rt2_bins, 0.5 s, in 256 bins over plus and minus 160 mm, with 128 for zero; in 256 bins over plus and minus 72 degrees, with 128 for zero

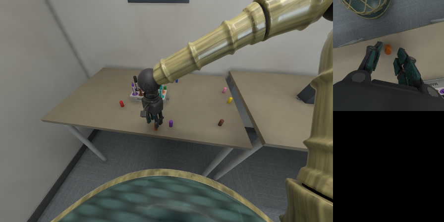R 473 123 73, 0 0 -100, 51 86 0, 41. Base. Camera 130 11 518, 68 10 -72, 14 -99 0

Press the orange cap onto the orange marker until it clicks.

0 127 128 109 128 128 128 161 128 128 128
